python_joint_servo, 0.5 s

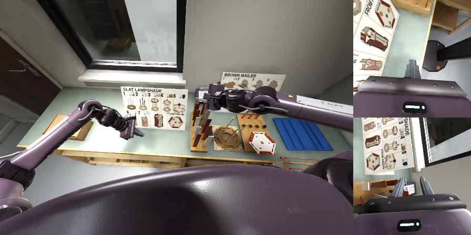R joints 78 81 -98 130 -18 -28 26, 518 -197 339, 75 32 -58, 64 -17 75, 42. L joints 36 50 -52 95 -74 -4 28, 421 150 160, -8 -50 -86, -100 4 7, 0. Torso joints 911. Base. Head -8 58. Camera 123 -11 787, 52 -7 -85, -14 -99 0
right.servo_j([1.354, 1.409, -1.712, 2.271, -0.313, -0.497, 0.450])
right.gripper.move(0.042)
left.servo_j([0.634, 0.872, -0.901, 1.664, -1.289, -0.062, 0.481])
left.gripper.move(0.000)
torso.move(0.911)
base.move(0.000, 0.000, 0.000)
head.move(-0.140, 1.013)

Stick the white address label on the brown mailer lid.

right.servo_j([1.355, 1.406, -1.712, 2.270, -0.314, -0.499, 0.452])
left.servo_j([0.634, 0.873, -0.901, 1.662, -1.289, -0.060, 0.479])
base.move(-0.009, -0.103, 0.030)
